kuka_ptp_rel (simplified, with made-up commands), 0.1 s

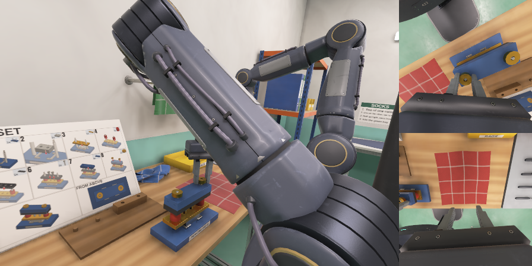R joints 1 3 -10 107 -20 68 -3, 369 -332 241, 0 1 -100, 0 -100 -1, 50. L joints -15 54 42 96 -50 69 -137, 378 -81 137, 0 0 -100, 60 80 0, 27. Torso joints 513. Base. Camera 87 443 406, 50 -84 -20, -84 -53 9

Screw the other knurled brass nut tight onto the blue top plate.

L: GRIP(42.4)
